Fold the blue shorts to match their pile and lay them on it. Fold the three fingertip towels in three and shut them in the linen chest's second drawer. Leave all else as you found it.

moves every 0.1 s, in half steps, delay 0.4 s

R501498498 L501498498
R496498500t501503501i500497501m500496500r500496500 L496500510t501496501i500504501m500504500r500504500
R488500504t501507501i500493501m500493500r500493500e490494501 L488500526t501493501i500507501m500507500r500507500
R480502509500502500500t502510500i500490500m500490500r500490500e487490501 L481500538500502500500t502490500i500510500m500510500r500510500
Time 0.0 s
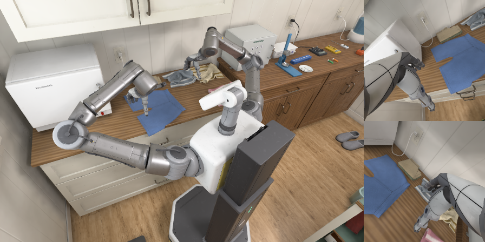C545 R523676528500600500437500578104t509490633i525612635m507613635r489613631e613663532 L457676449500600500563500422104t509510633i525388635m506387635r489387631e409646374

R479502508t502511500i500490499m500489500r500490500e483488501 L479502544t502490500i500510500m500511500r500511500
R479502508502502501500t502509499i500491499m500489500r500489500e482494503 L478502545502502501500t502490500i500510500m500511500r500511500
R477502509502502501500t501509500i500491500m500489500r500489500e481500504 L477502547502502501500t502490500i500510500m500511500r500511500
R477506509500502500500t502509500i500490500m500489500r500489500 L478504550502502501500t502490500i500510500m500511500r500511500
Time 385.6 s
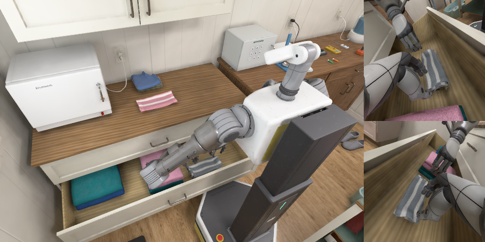C545 R573805475501600500407501464049t513518634i525583635m507583635r489584631e649696520 L525805453500600500416500446049t513482634i525417635m507417635r489416631e478710374

R478436490 L477434488502502497500
R477434488498500503500e467448519 L476432489
R475432487e463446517 L473432490501500498500
R474430488499500502500e464444515 L473430487499500497500
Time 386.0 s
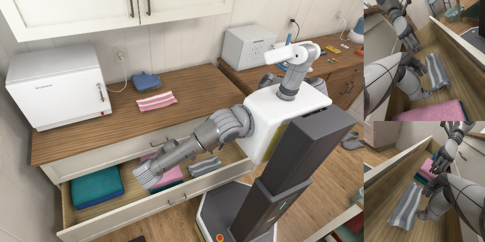C545 R568792472498600499407498464050t513518634i525583635m507583635r489584631e645688525 L520792451502600501415502447049t513482634i525417635m507417635r489416631e472701370

R474428488e465442513 L473428487499500497500
R473426487501500503500e466440512 L471428489502500497500
R471426489500500504500e469442508 L471428489
R472426492498500503500e470438507 L470426491501500498500
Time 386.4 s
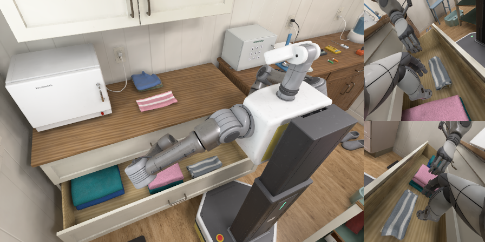C545 R562776470496600498406496465050t513518634i525583635m507583635r489584631e636673530 L514775448504600503415505447049t513482634i525417635m507417635r489416631e465687363

R472426492 L471426493
R471424493499500502500 L471426493501500498500
R472424496500500504500 L470424495502500497500
R472424499 L471424498
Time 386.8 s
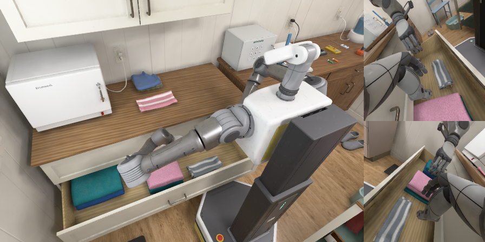C545 R556761468494600498406494465050t513518634i525583635m507583635r489584631e630664532 L508762446505600504415507448049t513482634i525417635m507417635r489416631e462678359

R468422501499500502500e476424497 L471422501499498497500
R465420503498500503500e478420493 L467420503502498497500
R462420507e484420492 L466420505502498497500
R464422512e489430488 L467422507
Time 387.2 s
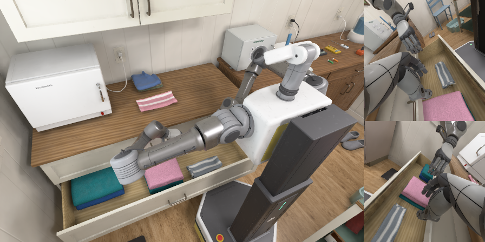C545 R548743467492600497407492465050t513518634i525583635m507583635r489584631e624645533 L500743445507600505415509448049t513482634i525417635m507417635r489416631e459661355

R465432521500500504500e496438491 L468432513501498498500
R466444528e502450494 L472444518
R464456538499498502500e502462494 L475454524501500498500
R463466547499496502500e500472493 L476466530501500498500
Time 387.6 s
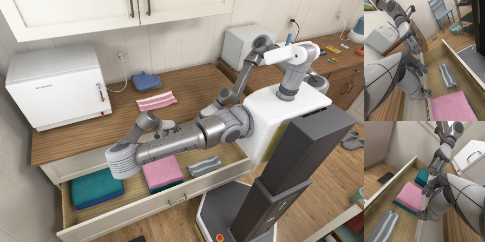C545 R541728468491599496407490465050t513518634i525583635m507583635r489584631e620632531 L494728445509599506416511447049t513482634i525417635m507417635r489416631e458651353

R457470556 L477472533
R453474563499498502500 L477474535501500498500
R452480564 L477480535
R454486565501498503500 L480486535
